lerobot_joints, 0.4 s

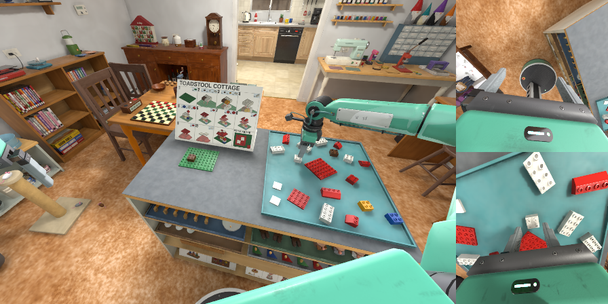R joints 106 64 -119 95 -84 75 -30, 587 -449 67, 1 0 -100, 85 -53 1, 46. L joints 110 77 -86 124 107 -107 73, 416 379 265, -1 0 -100, 39 -92 0, 110. Torso joints 624. Base. Camera 135 -18 561, 71 -16 -68, -22 -98 0
{"right_j1.pos": 106.0, "right_j2.pos": 64.1, "right_j3.pos": -118.5, "right_j4.pos": 94.8, "right_j5.pos": -84.2, "right_j6.pos": 74.7, "right_j7.pos": -29.9, "right_grip.pos": 41, "left_j1.pos": 110.1, "left_j2.pos": 77.2, "left_j3.pos": -86.2, "left_j4.pos": 124.3, "left_j5.pos": 107.5, "left_j6.pos": -106.8, "left_j7.pos": 72.7, "left_grip.pos": 100, "t1.pos": 624.4, "forward.pos": 0.0, "left.pos": 0.0, "turn_left.pos": 0.0}

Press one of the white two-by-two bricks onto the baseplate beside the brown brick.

{"right_j1.pos": 104.6, "right_j2.pos": 63.8, "right_j3.pos": -118.7, "right_j4.pos": 94.5, "right_j5.pos": -84.7, "right_j6.pos": 73.3, "right_j7.pos": -29.8, "right_grip.pos": 41, "left_j1.pos": 110.1, "left_j2.pos": 77.2, "left_j3.pos": -86.2, "left_j4.pos": 124.3, "left_j5.pos": 107.5, "left_j6.pos": -106.8, "left_j7.pos": 72.7, "left_grip.pos": 100, "t1.pos": 624.3, "forward.pos": 0.0, "left.pos": 0.0, "turn_left.pos": 0.0}
